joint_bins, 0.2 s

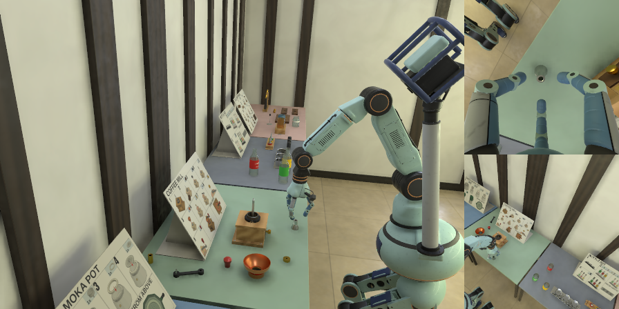R joints -21 15 114 -5 41 5, 383 151 76, 0 0 -100, 94 34 0, 58, tips 0 -37 147, 32 19 146, -33 18 146. Torso joints 176. Base. Camera 151 1515 855, 34 -87 -36, -93 -37 3

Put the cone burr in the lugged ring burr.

128 131 130 127 123 129 74 128 134 128 123 125 128 134 125 128 128 128 128 128
